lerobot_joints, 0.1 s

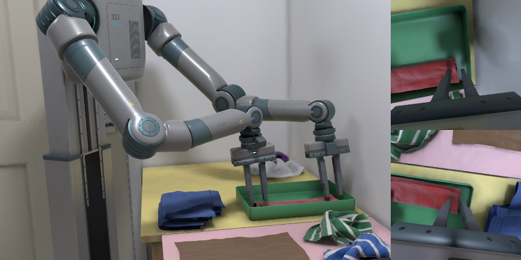R joints 39 9 -62 85 35 -92 -62, 565 19 812, 9 5 -100, -85 -52 -10, 30. L joints 43 0 -14 49 14 -81 -48, 767 150 810, 16 -11 -98, 85 53 8, 30. Torso joints 866. Base. Camera 997 -1251 1267, -44 88 -17, 90 44 -5
{"right_j1.pos": 38.7, "right_j2.pos": 8.7, "right_j3.pos": -62.0, "right_j4.pos": 84.7, "right_j5.pos": 34.8, "right_j6.pos": -91.6, "right_j7.pos": -62.4, "right_grip.pos": 24, "left_j1.pos": 43.3, "left_j2.pos": 0.2, "left_j3.pos": -14.0, "left_j4.pos": 48.9, "left_j5.pos": 14.0, "left_j6.pos": -80.7, "left_j7.pos": -48.4, "left_grip.pos": 24, "t1.pos": 866.4, "forward.pos": 0.0, "left.pos": 0.0, "turn_left.pos": 0.0}

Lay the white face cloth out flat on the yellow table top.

{"right_j1.pos": 40.4, "right_j2.pos": 8.7, "right_j3.pos": -61.2, "right_j4.pos": 87.7, "right_j5.pos": 36.4, "right_j6.pos": -95.4, "right_j7.pos": -61.7, "right_grip.pos": 39, "left_j1.pos": 42.9, "left_j2.pos": 0.6, "left_j3.pos": -13.9, "left_j4.pos": 54.8, "left_j5.pos": 14.1, "left_j6.pos": -86.1, "left_j7.pos": -47.2, "left_grip.pos": 39, "t1.pos": 866.4, "forward.pos": 0.0, "left.pos": 0.0, "turn_left.pos": 0.0}
